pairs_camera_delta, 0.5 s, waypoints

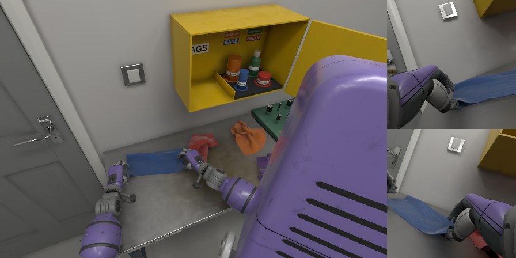R -56 153 981, -55 25 80, -29 -95 10, 23, tips 16 28 124, 21 66 126, 4 67 126, -13 67 121. L -302 192 934, 8 7 99, 29 95 -10, 23, tips 15 -29 124, 21 -67 125, 4 -67 125, -13 -66 122. Base. Camera 824, 2 -71 -70

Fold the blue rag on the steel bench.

R: position x=+17 y=+5 z=-16 rotation rx=-0.8 ry=+0.1 rz=-0.1 grip=+4 thumb thumb_x=-2 thumb_y=-4 thumb_z=+0 index index_x=+0 index_y=+0 index_z=+0 middle middle_x=+0 middle_y=+1 middle_z=+0 ring ring_x=+0 ring_y=+0 ring_z=+0 | L: position x=-6 y=+9 z=-23 rotation rx=-0.3 ry=+0.3 rz=-0.3 grip=+2 thumb thumb_x=-1 thumb_y=+3 thumb_z=+0 index index_x=+0 index_y=+1 index_z=+0 middle middle_x=+0 middle_y=+0 middle_z=+0 ring ring_x=+0 ring_y=+0 ring_z=+0 | base forward=+0 left=+0 turn_left=+0.0
